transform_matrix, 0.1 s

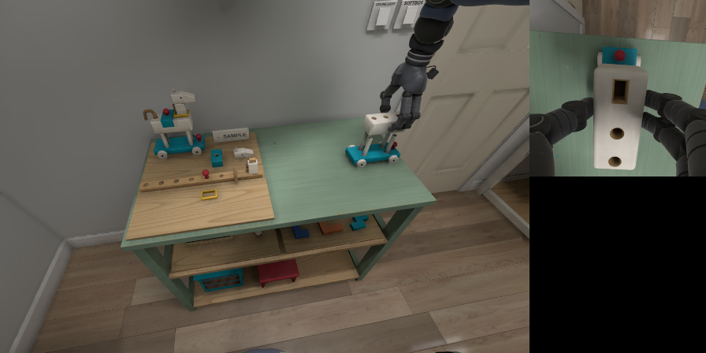R 782 -433 165, -1 0 -100, -99 -15 1, 50, tips 0 -36 176, 15 37 178, -15 36 178. Camera 136 -9 590, 68 -1 -73, -2 -100 -1
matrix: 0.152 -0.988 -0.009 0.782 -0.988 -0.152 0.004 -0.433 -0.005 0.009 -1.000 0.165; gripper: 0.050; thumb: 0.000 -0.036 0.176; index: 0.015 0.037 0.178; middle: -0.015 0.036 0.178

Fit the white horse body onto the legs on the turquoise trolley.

matrix: 0.151 -0.989 -0.004 0.782 -0.989 -0.151 -0.001 -0.432 0.001 0.004 -1.000 0.161; gripper: 0.035; thumb: 0.000 -0.016 0.171; index: 0.015 0.021 0.174; middle: -0.015 0.021 0.174
